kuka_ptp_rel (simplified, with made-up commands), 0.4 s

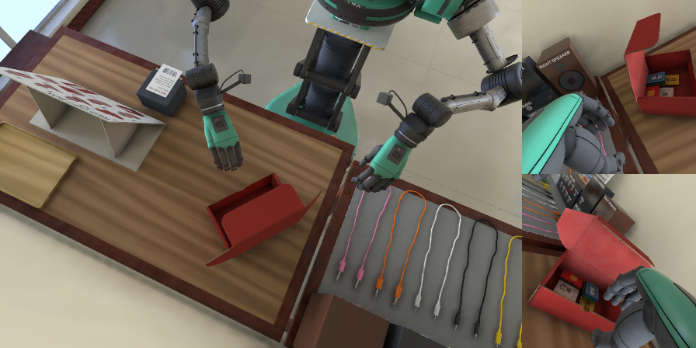R joints 63 41 -48 85 78 -52 -20, 640 -136 179, 22 19 -96, 65 70 29, 44, tips 15 16 125, 21 75 125, 4 75 126, -12 74 122, -28 79 109. L joints 55 58 -41 115 55 -69 49, 546 192 207, 7 -25 -97, -100 2 -8, 40, tips 15 -20 124, 21 -74 125, 4 -75 125, -12 -77 122, -28 -79 109. Torso joints 246. Base. Camera 921 49 975, -32 -11 -94, -41 91 3

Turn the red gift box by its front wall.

R: PTP_REL {A1 6.01, A2 -12.44, A3 -2.11, A4 -21.51, A5 2.47, A6 -2.68, A7 -14.77}
R: GRIP(29.8)
R: SET_thumb({thumb_x -0.1, thumb_y 5.5, thumb_z -1.0})
R: SET_index({index_x 0.0, index_y -4.8, index_z -1.0})
R: SET_middle({middle_x 0.0, middle_y -3.3, middle_z -1.0})
R: SET_ring({ring_x 0.0, ring_y -0.7, ring_z 0.1})
R: SET_little({little_x -0.2, little_y -5.3, little_z -0.2})
L: PTP_REL {A1 -1.43, A2 1.90, A3 3.33, A4 -4.86, A5 6.57, A6 3.85, A7 -2.30}
L: GRIP(43.1)
L: SET_thumb({thumb_x 0.1, thumb_y 6.6, thumb_z 0.7})
L: SET_index({index_x 0.3, index_y -3.0, index_z 0.0})
L: SET_middle({middle_x 0.0, middle_y -1.8, middle_z 0.0})
